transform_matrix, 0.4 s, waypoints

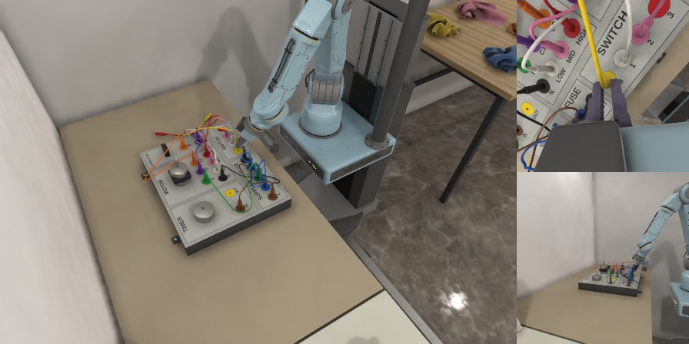R 430 53 88, 37 -37 -85, -71 -70 0, 11. Base. Camera 797 848 918, -32 -59 -74, -87 49 -2
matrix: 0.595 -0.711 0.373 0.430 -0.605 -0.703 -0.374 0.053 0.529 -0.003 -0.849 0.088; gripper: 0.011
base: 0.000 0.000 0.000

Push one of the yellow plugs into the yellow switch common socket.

matrix: 0.599 -0.710 0.369 0.430 -0.606 -0.704 -0.371 0.054 0.523 -0.001 -0.852 0.068; gripper: 0.000
